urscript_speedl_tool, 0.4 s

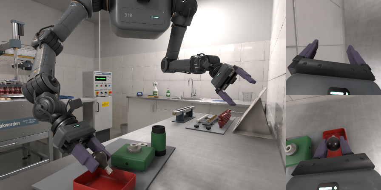R -108 199 425, 76 56 -33, -40 0 -92, 42. L 351 28 617, 26 58 -77, -35 80 48, 94. Base. Camera 282, 0 7 100, 100 -1 0

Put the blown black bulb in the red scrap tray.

speedl(in_tool([-0.058, 0.000, 0.085, -0.02, 0.00, 0.01]), a=5) # right
rq_move(158) # right
speedl(in_tool([0.000, 0.000, 0.000, 0.00, 0.00, 0.00]), a=5) # left
rq_move(0) # left
set_base([0.000, 0.000, 0.000])
